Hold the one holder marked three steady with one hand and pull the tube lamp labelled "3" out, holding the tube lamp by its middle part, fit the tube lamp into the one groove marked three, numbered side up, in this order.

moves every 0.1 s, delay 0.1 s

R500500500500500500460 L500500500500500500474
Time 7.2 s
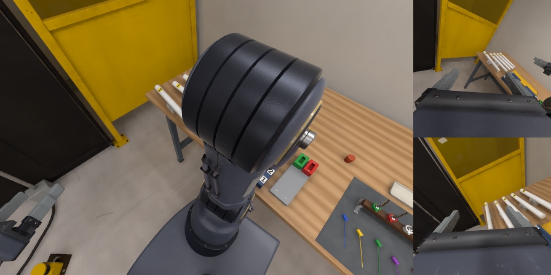C556 R509598364439521576578530555110e511530277 L410602283509529595593463503110e440535178

R498503502499500499460 L502502504
R494507506498499498460 L505506511500501501500
R488514513496498497460 L510513523501503502500
R482521520493497495470 L514519535501504503500
R479527525491496493500 L516524544501505503500
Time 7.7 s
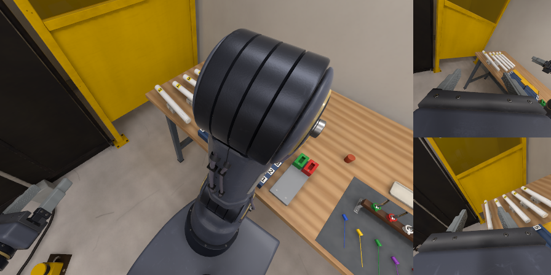C556 R506603368438526574578529555064e513530279 L412606289511528595594465500090e435535183

R479527526491495493500 L517525546501506503500
R480527526491495492500 L518525546501506504500
R480527526491495492500 L518525546501506505500
R480527526492495492500 L519526547501507505500
R479527526493495492500 L518526547502507505500
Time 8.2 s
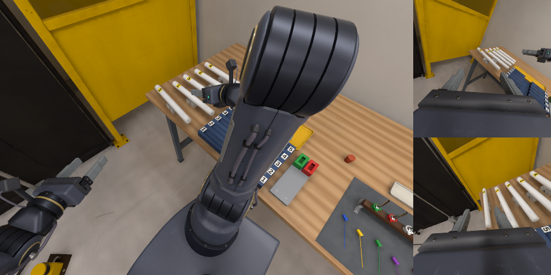C556 R495617381437546563577528557056e524530292 L421619312519528594595471490084e416538209

R477527526494495491500 L518526547502508505500
R477526525495496491500 L518525546502508505500
R476525523495496491500 L518525546502508505500
R475524521496497490500 L518525546502508505500
R475522518497498490500 L518525545501508505500
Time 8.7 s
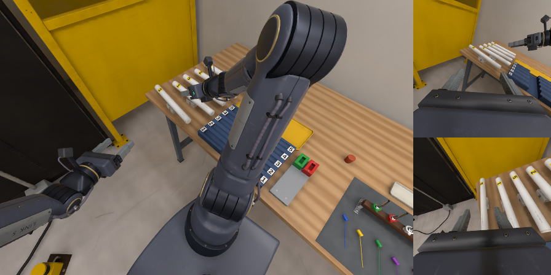C556 R483631394440561552576522561056e534536311 L430633337529528591595480476084e409550237

R477519515498498491500 L518525545501508505500
R480516512499499491500 L518525545502508505500e507532543
R484513509499500492500 L518525545502508505500
R486511507499500493500 L518525544502508505500
R487511507498500493500 L518525545502508506500
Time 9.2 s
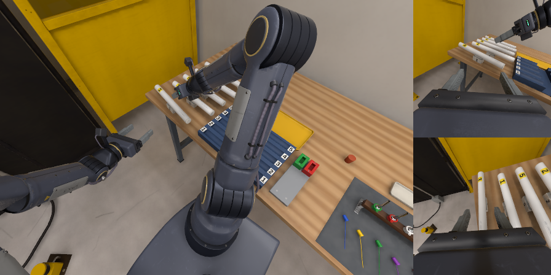C556 R472640402450571549578513562056e532542325 L440646360540529587592488462084e411566259

R487512506498500492500 L519526544502508506500
R486512506499501492500 L519525543501508506500
R487513506499501492500 L519524540501507505500
R488514507499501492500 L518522537501507504500
R490513506499501493500 L515518529501505503500
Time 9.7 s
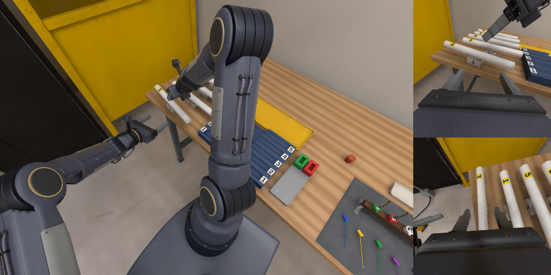C556 R466647406460579547579504561056e517543330 L450660382549531581586498449084e419586275

R493510504499501496500 L510510518
R496506502 L505504508
R498503500 L502501502
hold
hold
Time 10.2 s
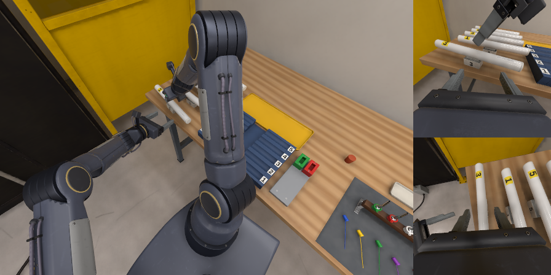C556 R463651408465581546580500560056e507546332 L454664389551531580584500446084e425596281

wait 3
R501498498 L500498498
hold
R500498498
hold
hold
R499503500
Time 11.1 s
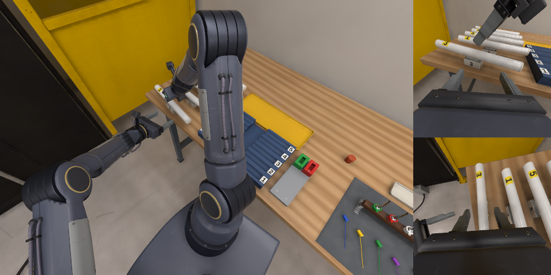C556 R463651408465581546580501560056e507545332 L454664389551531580584500446084e425596281

R498507502 Le503500501
R496514504500499499500
R494518506
R493521507
R493522507501500500500
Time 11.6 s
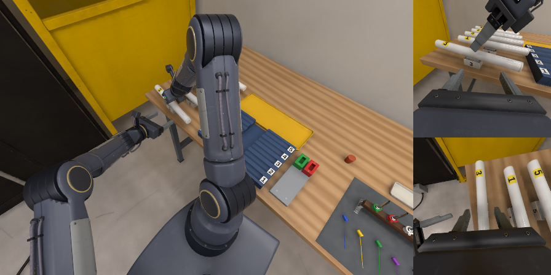C556 R461656409465582545579500561056e505549337 L454664389551531580584500446084e425596281

R495519506
R496515504
R498509503
R498505501
R499502500
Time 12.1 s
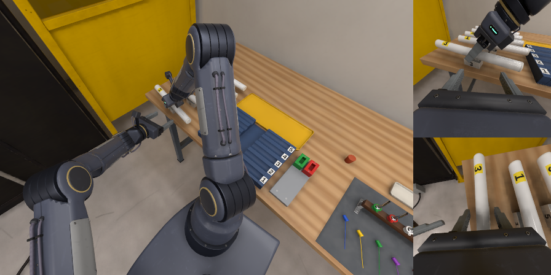C556 R458666413465582546579499561056e504556344 L454664389551531580584500446084e425596281

hold
hold
R501499499500500500465
hold
hold
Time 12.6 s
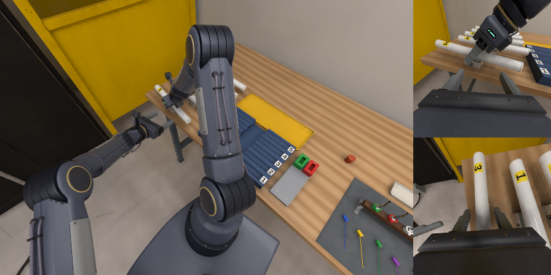C556 R458666413465582546579499561056e504557345 L454664389551531580584500446084e425596281

hold
hold
hold
hold
hold
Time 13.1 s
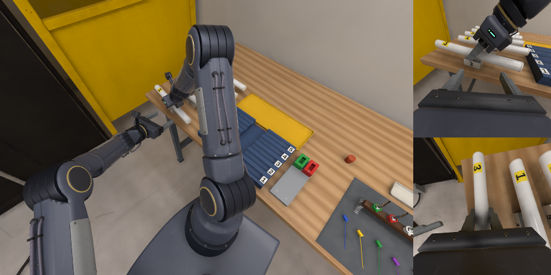C556 R458666413465582546579500561029e504557345 L454664389551531580584500446084e425596281

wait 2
R500495498500499500500
R502492496500497500500
R504490493500492500500
R506493489500488500500
R508495488500486500500
R507498487500485501500
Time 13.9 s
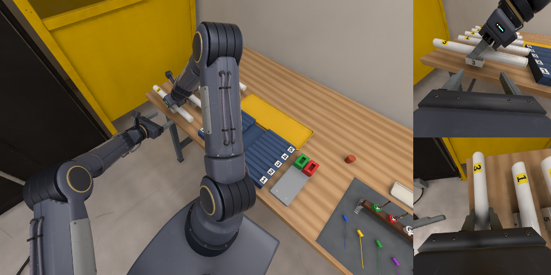C556 R460664411461582542572499569029e510555344 L454664389551531580584500446084e425596281

R506501489500486501500e530509507
R506504491500488501500e525510508
R504505493500491500500
R501504496
R500503497500498500500
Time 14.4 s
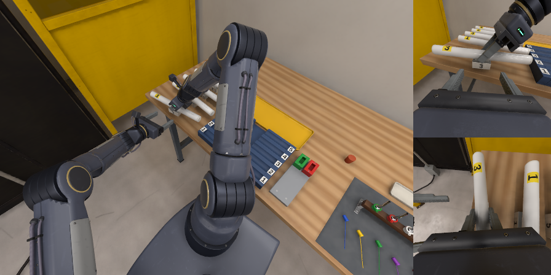C556 R462665406452582533557500582029e522558346 L454664389551531580584500446084e425596281

hold
hold
R500498499
hold
L502500502
L504501505
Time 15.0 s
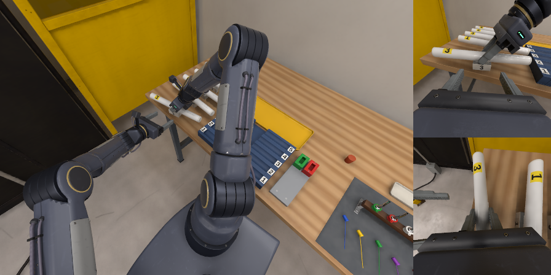C556 R462666406451582531554500584029e523559347 L454664389551531580584500446084e425596281

L507504510
L509506513501501500500
L511507515
L511507516
L510507516
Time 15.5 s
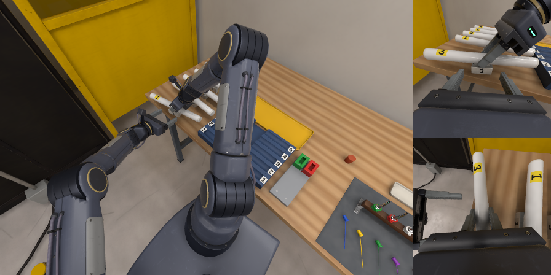C556 R462666406451582531554500584029e523559347 L458667396552531580584500445084e430603284

L510507515
L509506513
L508504510
L506502507
L504501503
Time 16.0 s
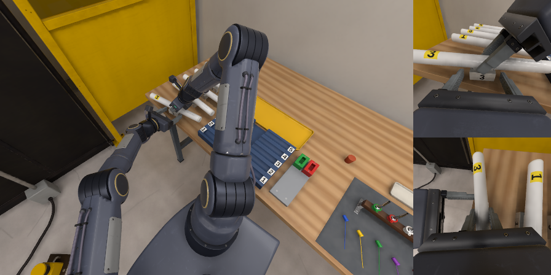C556 R462666406451582531554500584029e523559347 L462671403552531579584500445084e437616287

hold
hold
hold
L500498498500500500460
L500498498500500500460
L500499498500500500460
